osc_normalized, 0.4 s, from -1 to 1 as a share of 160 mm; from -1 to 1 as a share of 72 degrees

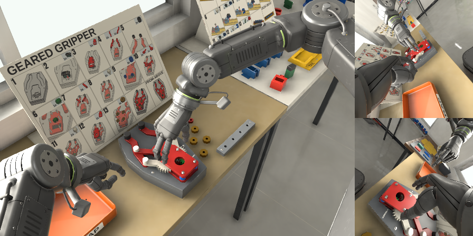R 482 -72 96, -1 0 -100, 11 99 -1, 70, tips 12 -2 105, 20 80 106, 6 80 105, -8 34 55, -18 33 50. L 517 126 137, 0 0 -100, -10 100 0, 0, tips 27 -65 79, 24 -92 102, 4 -33 53, -8 -32 49, -19 -32 46. Base. Camera 200 315 701, 40 -57 -72, -81 -59 1

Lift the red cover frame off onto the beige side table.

[-0.002, 0.004, -0.092, 0.004, -0.005, 0.004, -0.73, 0.000, 0.000, 0.000, 0.000, 0.000, 0.000, 0.000, 0.000, 0.000, 0.000, 0.000, 0.000, 0.000, 0.000, 0.000, 0.000, 0.000, 0.000, 0.000, 0.000, 0.000, 1.00, 0.000, 0.000, 0.000, 0.000, 0.000, 0.000, 0.000, 0.000, 0.000, 0.000, 0.000, 0.000, 0.000, 0.000, 0.000, 0.000, 0.000, 0.000]
